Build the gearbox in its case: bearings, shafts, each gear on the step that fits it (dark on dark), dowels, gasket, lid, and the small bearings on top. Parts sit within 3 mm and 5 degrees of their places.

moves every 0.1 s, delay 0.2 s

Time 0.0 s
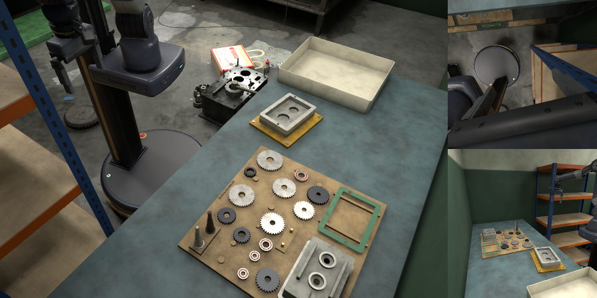C547 R410627431500600500461500408110e419545511

hold
R513500500500503500500
R533500500500508500500
R548500501500512500500
R553500502500513500500
R554499504500513500500
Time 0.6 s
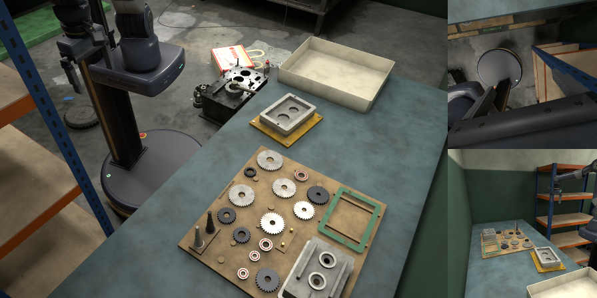C547 R419627431500600500454500411110e420545511

R553499506500513499500
R554500508500514499500
R553500509500514499500
R552500511500513499500
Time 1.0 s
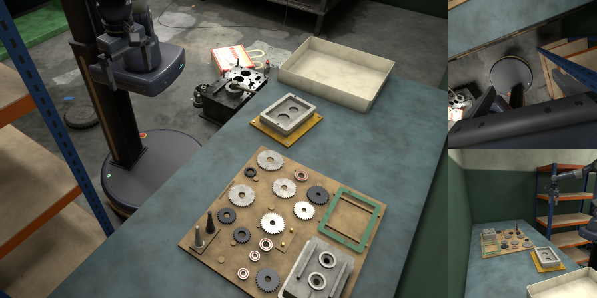C547 R445627433499600500435500424110e426545512

R552500514500513499500
R551500516500513499500
R550500518500513499500
R549500521500513499500
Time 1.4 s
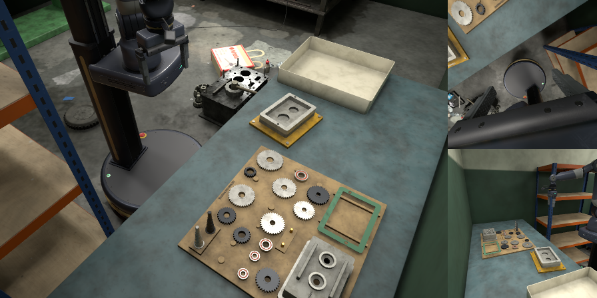C547 R465627438499600500423500436110e430546511

R548499524500513499500
R546499525500513499500
R545500527501514499500
R543500530501514500500
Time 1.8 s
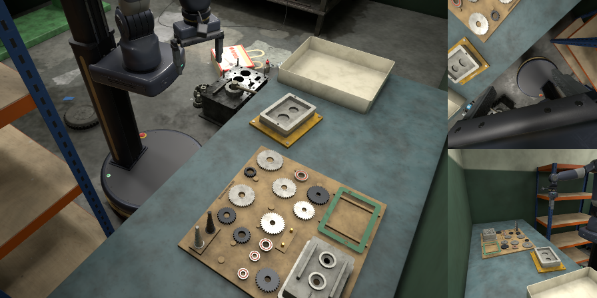C547 R486627447500600500412500452110e435546512

R542500532500513500500
R541499535500513499500
R539499536500513499500
R536500537501513499500
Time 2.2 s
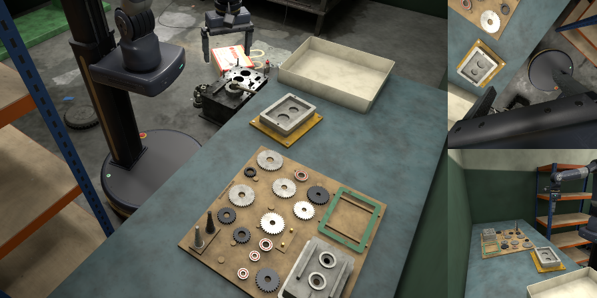C547 R507627463499600500404499474110e443548514

R535500540501513499500
R532499540500513499500
R528500539500512500500
R520500528501509500500
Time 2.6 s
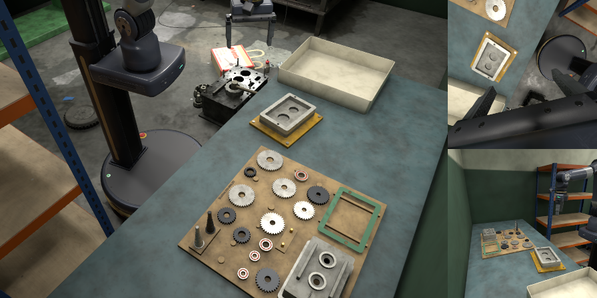C547 R522627479500600500400500493110e449549517

R508499511
hold
R499499500500500499500
R499500500
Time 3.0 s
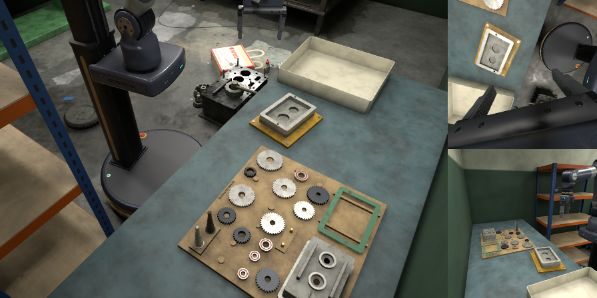C547 R527627487499600500400499501110e452549518

hold
hold
hold
hold
R498499499
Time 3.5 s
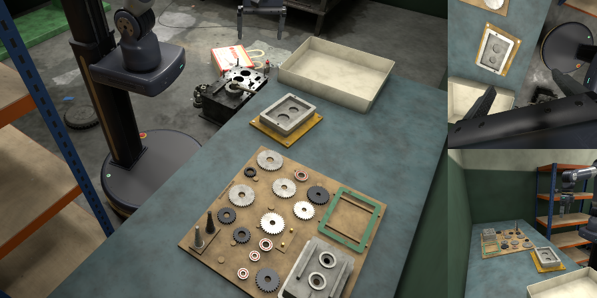C547 R527628487500600500400500501110e451549518

hold
R499499500
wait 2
B501499499
B508496493
B521489484
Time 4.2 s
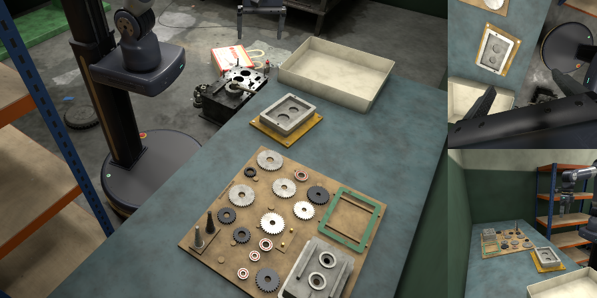C547 R527627487500600500400500501110e451549518

B534482474
B543477466
B548473461
B551471459
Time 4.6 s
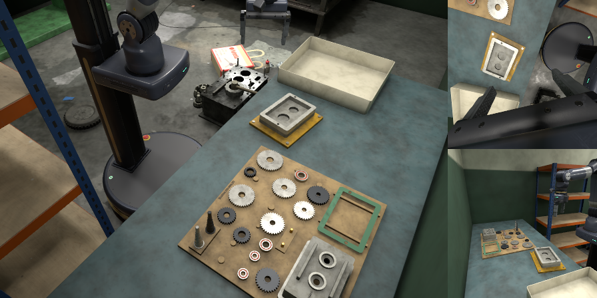C547 R530627475500600500400500506110e456549509

B548474462
B542478466
B532483474
B519489484
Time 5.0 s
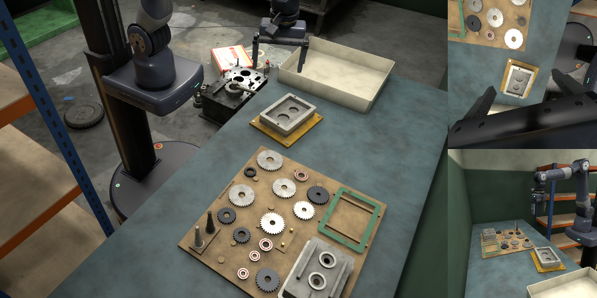C547 R537627441500600500402500517110e467549485

hold
hold
hold
hold
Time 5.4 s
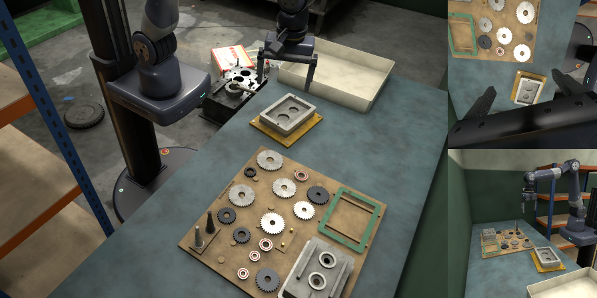C547 R538627426500600500403500523110e470549473

hold
hold
hold
R507510493
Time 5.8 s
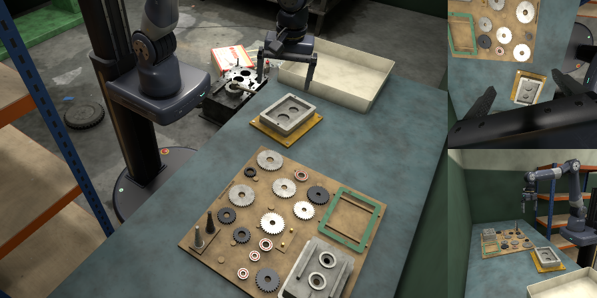C547 R538627426500600500403500522110e471549473

R516521485
R522532480
R523536479
R522540479
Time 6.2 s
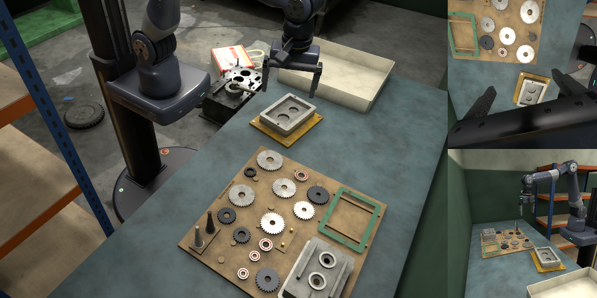C547 R543633422500600500403500522110e475551470

R521541480
R519542481
R518542482
R516538485
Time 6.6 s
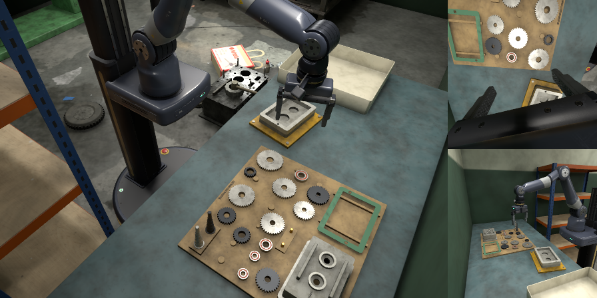C547 R553651413500600500403500522110e487560461

R513532488
R506518494
R501505498
hold
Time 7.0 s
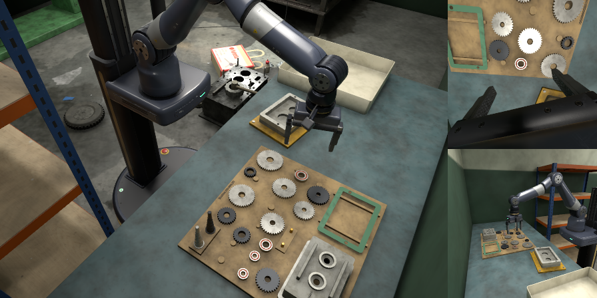C547 R559666407500600500403500522110e497571453

hold
R499497501500500500496
R500496501500500500483
R500508501
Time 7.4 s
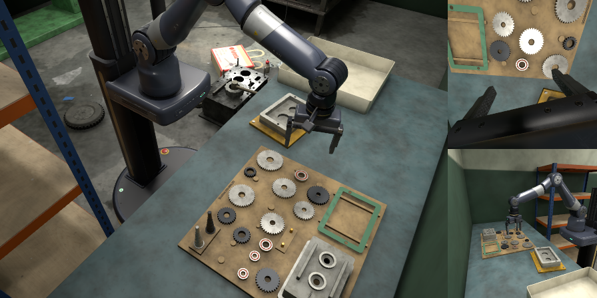C547 R559667407500600500403500522110e497572453

R500524500500499500478
R499532500
R499532500500500500481
R499531500
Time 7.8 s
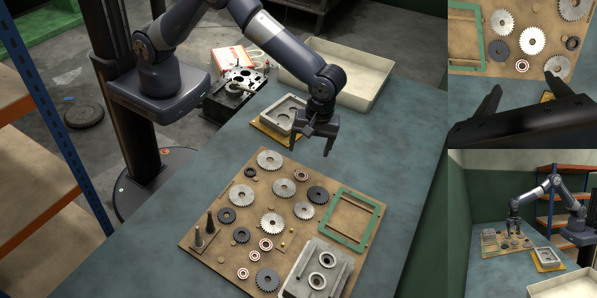C547 R560675407500600500402500522078e500575451

R499531500500500500485
R499530501
R499525501
R499514501
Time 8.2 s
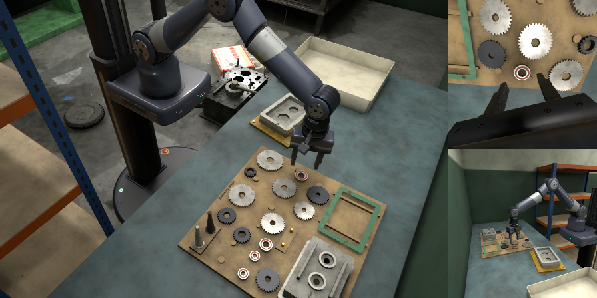C547 R560687407499600500402499522055e503580449

R499504500
hold
hold
R499505500
R500512500
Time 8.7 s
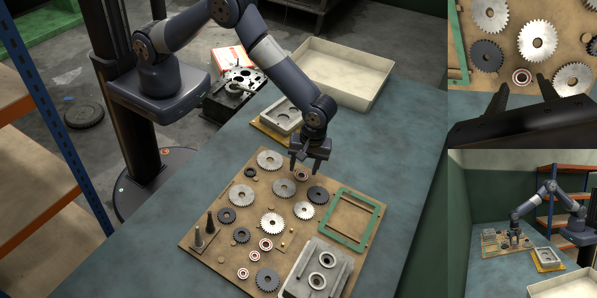C547 R560692408499600500402499522055e505583447

R500515500
R499512500
R498506500
R499501500
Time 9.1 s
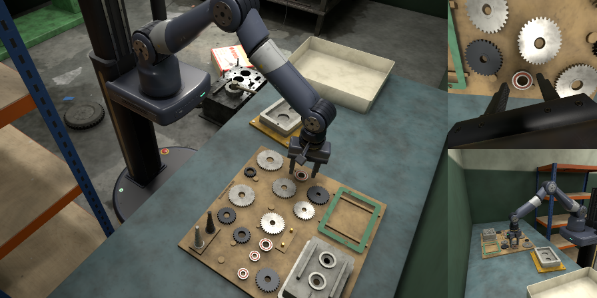C547 R560698407499600500402499522055e507587446

hold
R499500500500500500460
R499500500500500500460
R499499500500500499460
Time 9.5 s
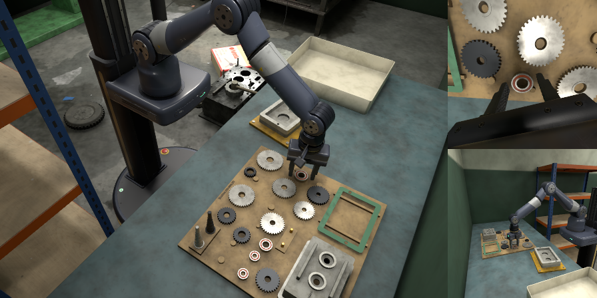C547 R560699407499600500402499522055e507587446

R499499501500500499460
R499499500500500500490
R499499501500500500490
R499499501500500500490
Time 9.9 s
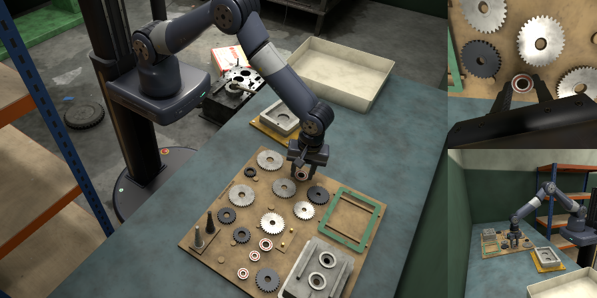C547 R560699407500600500402500522041e506587446

hold
hold
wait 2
R499488502
R499476506500499500500
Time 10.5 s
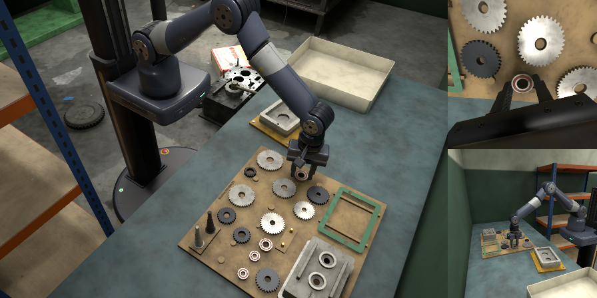C547 R560699407500600500402500522041e506587446

R498469518500498500500
R496468530500498500500
R495473540500497500500
R495481545500497500500
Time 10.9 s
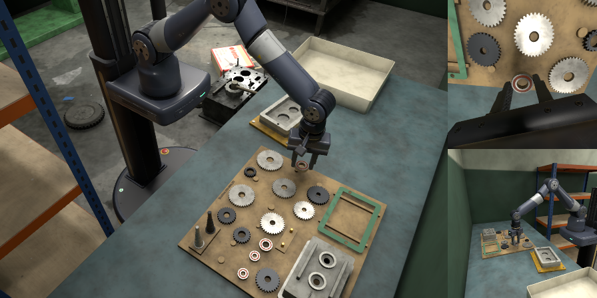C547 R559689413500600500402500520041e504581449

R495487548501497500500
R494490549501497500500
R494492550500497500500
R494494550500497500500
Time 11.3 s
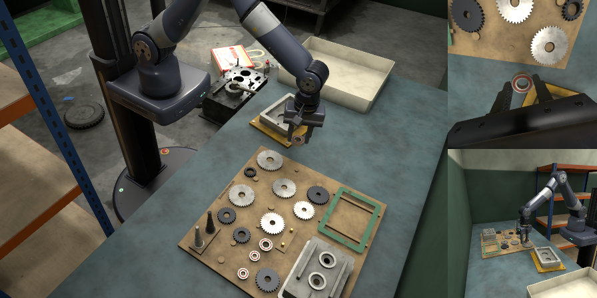C547 R557682432500600500401500516041e500570461

R494496549501497500500
R494498550
R494503548501498500500
R495508544500497500500
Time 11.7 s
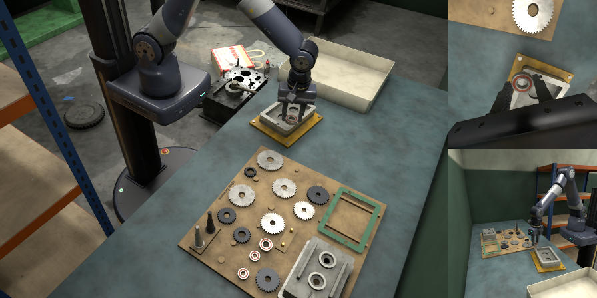C547 R555680453500600500401500511041e497563472

R496513529
R498516513501499500500
R499511504
hold
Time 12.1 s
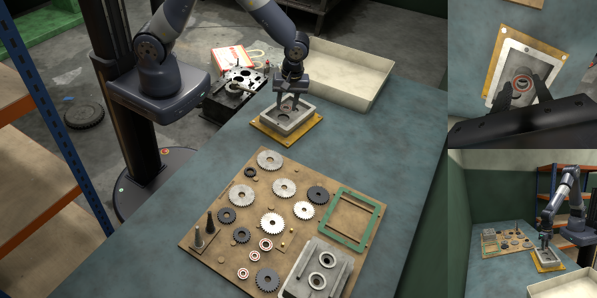C547 R553684469500600500400500509041e498562481

R499499500
R499499499
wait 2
R499500499
R498502499500500499500
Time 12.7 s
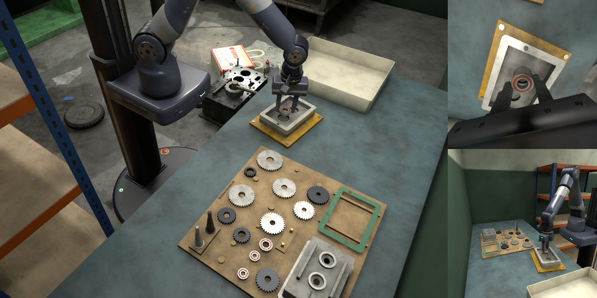C547 R553686470500600501400500508041e500563480

R498504499501500499500
R498504499
R499504499
R499505500
